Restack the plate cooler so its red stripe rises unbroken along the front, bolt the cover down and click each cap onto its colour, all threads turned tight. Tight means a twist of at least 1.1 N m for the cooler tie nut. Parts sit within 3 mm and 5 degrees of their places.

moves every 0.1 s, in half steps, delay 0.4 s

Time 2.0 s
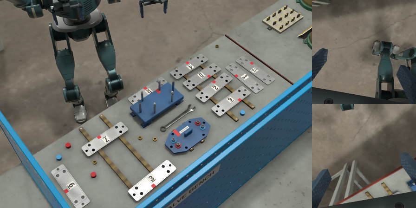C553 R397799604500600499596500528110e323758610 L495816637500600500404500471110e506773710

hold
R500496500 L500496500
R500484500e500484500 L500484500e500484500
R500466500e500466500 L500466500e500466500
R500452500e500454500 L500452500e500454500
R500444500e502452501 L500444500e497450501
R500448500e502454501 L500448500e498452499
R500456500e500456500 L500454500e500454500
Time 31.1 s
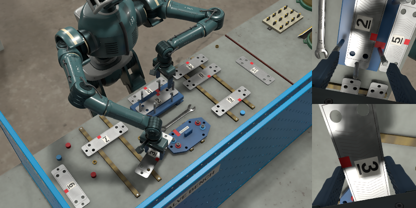C553 R497861462500600500412500547063e429777475 L510847553499600500436499577076e568790601

R504466600502462501500 L566544577500502500500
R505470603500462500500 L561548577
R502476603500462500500 L555550580
R502482603502462501500 L545552583
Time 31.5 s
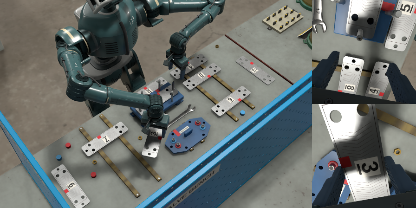C553 R499851481500600499402500522063e429768477 L525851568499600500436499577076e570791628

R500488605502462501500 L536554588
R500490605502462501500 L526554590500502500500
R500492605500464500500e545482533 L516556589
R502500603500464500500 L506554573
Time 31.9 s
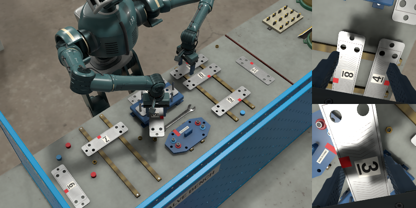C553 R500844502500600499400500495063e433763481 L538860584499600500437500577076e563793654

R502512601502464501500 L501552548
R501526582503466500500 L499540526
R500536550501474498500
R499534526501458498500
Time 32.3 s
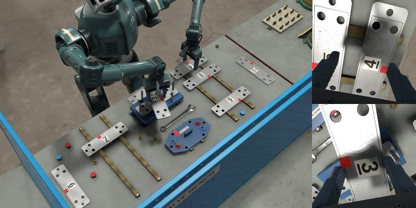C553 R500842524499600499405499468063e442760486 L544872603499600499437500578076e551791673

R501522508502424501500
R502508501502396501500 L500500500
R501502498501386498500
R498502499501384498500e496518489
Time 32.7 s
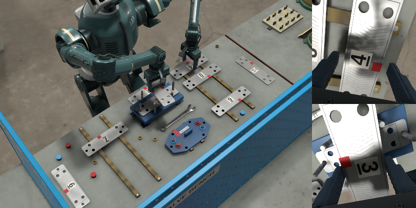C553 R500847541500600499415499447063e452762493 L544880610499600499437500578076e548790676

R498504499500386500500
R500504500500384500500
R500504500502384501500
R500502500502410501500
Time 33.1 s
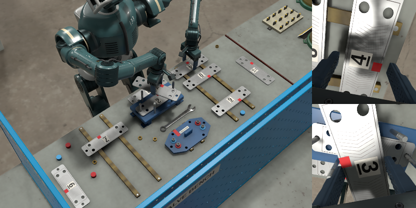C553 R500850542499600499466499406063e453767491 L544880610499600500437500578076e548790676

R501500498501452498500
R500500500
hold
hold
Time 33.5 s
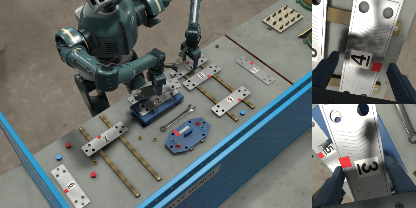C553 R500851542499600499546500411063e453771490 L544880610499600500437500578076e548790676

R503514500499500502500e508500506 L502510501
R506528500 L504518501
R504538501 L503520503500498500500
R500544500 L502518501500498500460
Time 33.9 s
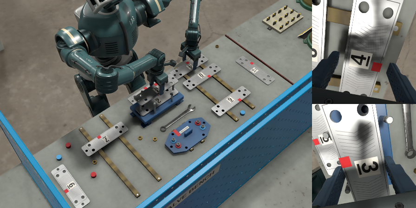C553 R500851542500600500563500423063e453773489 L544880610499600500437500578076e548790676

R500558500 L500510500500500500460
R500568500 L500504500500500500460
R500558500 L500500500500500500460
R499538502 L500500500500500500490
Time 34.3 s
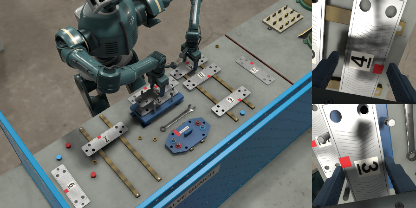C553 R501856542499600499563500423063e455774490 L545882610499600500437500578076e549791675

R500518500 L500500500500500500490
R500506500 L500500500500500500490
R500502500500500500500
hold
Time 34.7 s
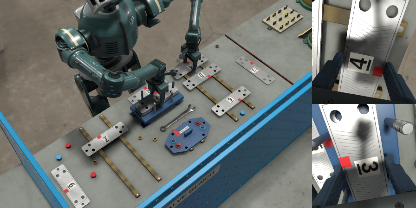C553 R501869542499600499563500423063e457782491 L544884610499600500437500577063e550791675

hold
hold
R498502499500500500513
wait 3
R500488500 L500486497
